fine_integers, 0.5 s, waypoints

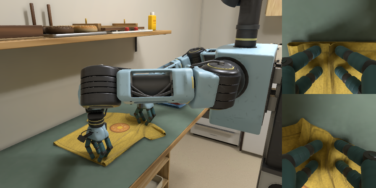R 504 -132 817, 0 1 -100, -100 -1 0, 16, tips 19 -17 131, 19 15 131, -19 18 131, -19 -26 132. L 497 229 817, 0 0 -100, 100 1 0, 20, tips 19 16 132, 19 -19 132, -19 -18 131, -19 17 132. Base. Camera -42 747 1315, 52 -80 -32, -84 -54 -1
50416,-13230,81664,-22318,22019,46,1598,1857,-1673,13135,1857,1545,13126,-1857,1812,13136,-1857,-2577,13193,49731,22949,81712,22076,22324,-8,1954,1857,1645,13200,1857,-1929,13159,-1857,-1791,13147,-1857,1738,13187,0,0,0

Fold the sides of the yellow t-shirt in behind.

50281,-13237,81412,-22381,22060,77,0,1857,-1279,13083,1857,666,13078,-1857,873,13077,-1857,-2439,13108,49670,22908,81429,22094,22348,-39,395,1857,1132,13068,1857,-1027,13099,-1857,-945,13078,-1857,637,13128,-3,-1,-1
